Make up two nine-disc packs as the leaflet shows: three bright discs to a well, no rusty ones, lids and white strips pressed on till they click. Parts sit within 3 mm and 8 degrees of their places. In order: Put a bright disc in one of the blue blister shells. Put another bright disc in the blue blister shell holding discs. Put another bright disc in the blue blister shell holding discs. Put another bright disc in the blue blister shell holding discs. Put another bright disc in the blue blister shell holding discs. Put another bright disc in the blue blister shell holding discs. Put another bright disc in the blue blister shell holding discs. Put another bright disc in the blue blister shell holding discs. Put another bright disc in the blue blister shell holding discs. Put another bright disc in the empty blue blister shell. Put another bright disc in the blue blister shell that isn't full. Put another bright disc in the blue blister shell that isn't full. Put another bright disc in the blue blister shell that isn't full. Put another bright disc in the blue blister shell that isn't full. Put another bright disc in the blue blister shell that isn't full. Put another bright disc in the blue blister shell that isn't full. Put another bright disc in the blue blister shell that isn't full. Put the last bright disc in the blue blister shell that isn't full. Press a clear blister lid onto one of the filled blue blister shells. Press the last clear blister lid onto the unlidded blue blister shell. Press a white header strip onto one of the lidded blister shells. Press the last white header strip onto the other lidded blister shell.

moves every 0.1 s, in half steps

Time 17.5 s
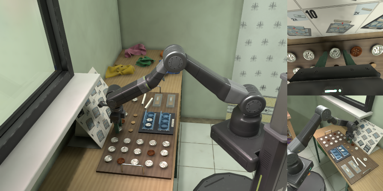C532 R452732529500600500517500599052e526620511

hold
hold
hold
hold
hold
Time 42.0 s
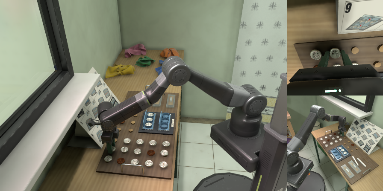C532 R446732490500600500517500599038e525625490

hold
hold
R504496502
R512480507
R522462515
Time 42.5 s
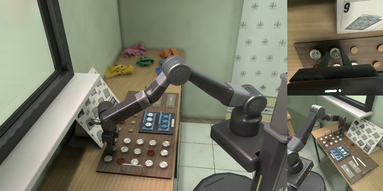C532 R446731490500600500517500599038e526624490

R543458532
R564464546
R579468558
R586472565
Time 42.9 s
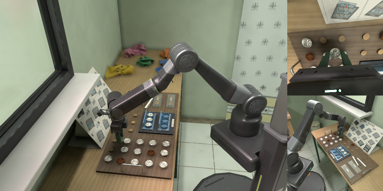C532 R459723499500600500517500599038e534610496

R588478569
R590482568
R590484568
R588488569
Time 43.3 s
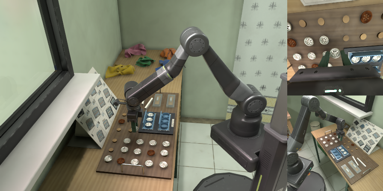C532 R478719514500600500517500599038e546598504

R581496569
R570506566
R549522556
R529534543
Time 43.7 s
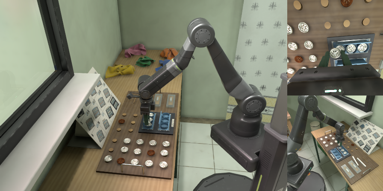C532 R492721528500600500517501599038e552593511

R510534527
R499526513
R499512506
R501504502
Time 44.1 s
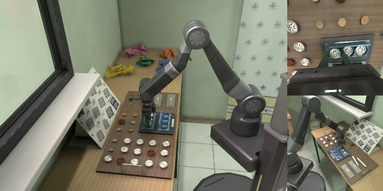C532 R493727532500600500517500599038e548596513

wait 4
R502498499
hold
R502498499
hold
hold
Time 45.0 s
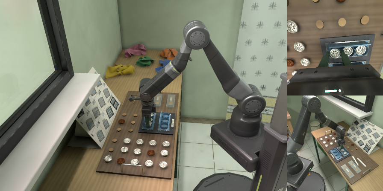C532 R493727532500600500517500599038e548596513

R502498499500500500514
hold
hold
hold
hold
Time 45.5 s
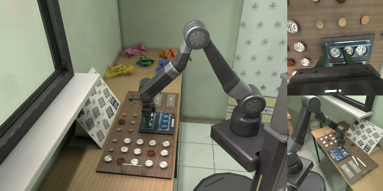C532 R493726531500600500517500599052e548596513

hold
R499488496
R493466486
R476456463
R454466437
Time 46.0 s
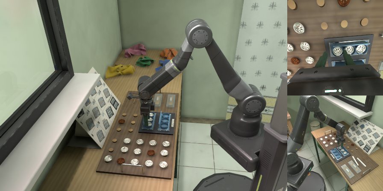C532 R490721528500600500517500599052e550594510

R437482419
R428492413
R427498414
R428502416
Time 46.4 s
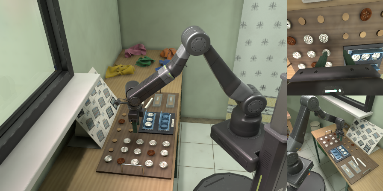C532 R475719510501600500517500599052e545599501

R428504416
R428506416
R428508416
R428510416
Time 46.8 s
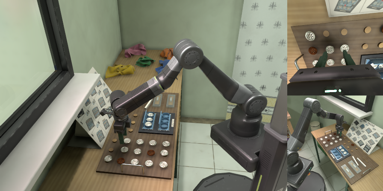C532 R459720491501600500517500599052e536609491

R431512421
R437514429
R448518443499500503500
R466524463
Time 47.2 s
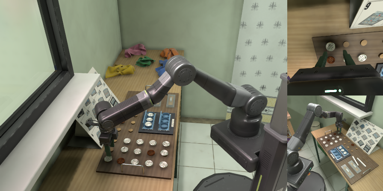C532 R445724476500600500517500599052e528623483

R484520479
hold
R500500500
hold
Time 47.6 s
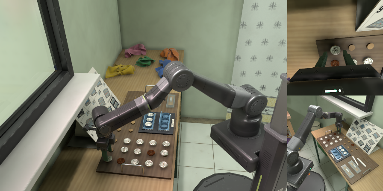C532 R443726473500600500517500599052e526627481

R501500502
hold
hold
R502498503
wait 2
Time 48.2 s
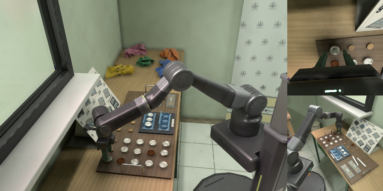C532 R443726474500600500517500599052e526627482

hold
R501514502
R501528502
R501528502
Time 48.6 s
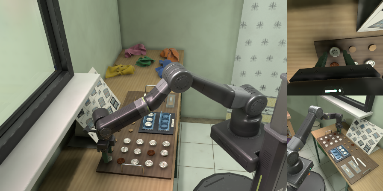C532 R443730474500600500517500599052e525628482

R501516502
R503508501
hold
hold
R500498500500500500484
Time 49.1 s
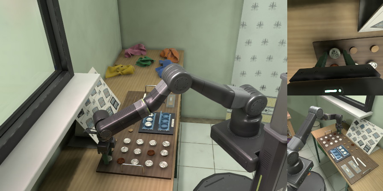C532 R443732474500600500517500599052e525629481

hold
hold
hold
hold
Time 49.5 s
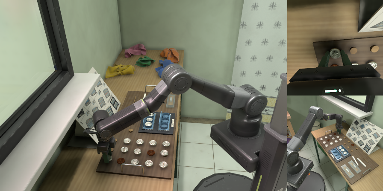C532 R443732474500600500517500599038e525630481

hold
R504496502
R507484507
R514472515
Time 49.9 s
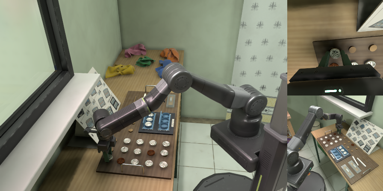C532 R444730474500600500517500599038e525628482

R532470534
R548472552
R563476566
R571480575
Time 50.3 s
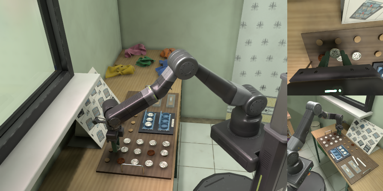C532 R454725486499600500517500599038e531617487

R574484580
R577484584
R577484584
R577486584
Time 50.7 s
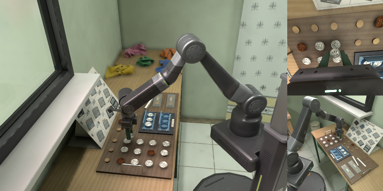C532 R471722504499600500517500599038e540604497

R575488585
R575490585
R573492586
R569494586
